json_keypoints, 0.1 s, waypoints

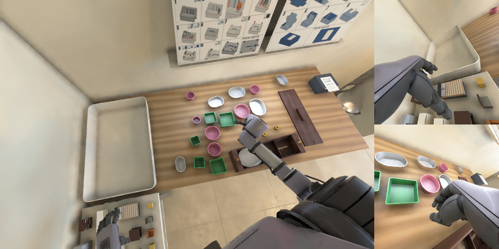R 315 -484 905, -4 8 -100, 49 -87 -9, 14, tips 15 32 125, 22 61 125, 5 61 125, -11 40 66, -27 37 59. L 224 271 1000, 12 0 -99, -99 0 -12, 96, tips 15 12 123, 26 -105 124, 5 -106 125, -16 -106 122, -40 -102 103. Base. Head -31 68. Camera 209 -30 1731, 33 -20 -92, -52 -85 0
{"right": {"points": [320.5, -493.4, 1024.6, 307.0, -469.0, 906.7, 323.5, -498.6, 903.6], "thumb": [14.7, 32.4, 124.8], "index": [21.7, 61.5, 125.0], "middle": [5.0, 61.3, 125.4], "ring": [-11.3, 39.8, 66.2], "little": [-27.0, 37.5, 59.4]}, "left": {"points": [208.7, 270.9, 1119.4, 166.0, 271.2, 993.1, 281.1, 271.0, 1007.5], "thumb": [15.0, 12.0, 123.1], "index": [25.9, -105.4, 124.4], "middle": [5.0, -106.2, 125.3], "ring": [-16.1, -106.3, 121.7], "little": [-39.7, -102.0, 103.2]}, "base": [0.0, 0.0, 0.000], "head": [-0.548, 1.179]}

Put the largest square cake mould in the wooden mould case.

{"right": {"points": [371.4, -494.0, 1024.5, 351.4, -472.4, 907.0, 374.9, -496.8, 903.4], "thumb": [14.7, 32.5, 124.8], "index": [21.6, 62.1, 125.2], "middle": [5.0, 60.5, 124.6], "ring": [-11.4, 39.7, 65.4], "little": [-27.5, 38.0, 58.6]}, "left": {"points": [209.4, 271.5, 1120.5, 166.2, 271.1, 994.5, 281.4, 270.6, 1008.4]}, "base": [0.4, -0.4, 0.000], "head": [-0.545, 1.179]}
